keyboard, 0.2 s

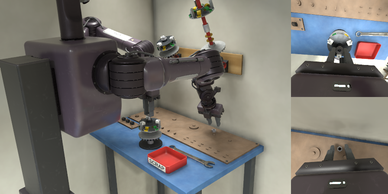R 304 567 1277, 29 88 37, 78 0 -62, 33. L -9 465 1191, 0 100 0, 62 0 -79, 26. Base. Camera 1472, -2 31 95, 100 5 0

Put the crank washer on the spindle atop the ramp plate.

L> x26
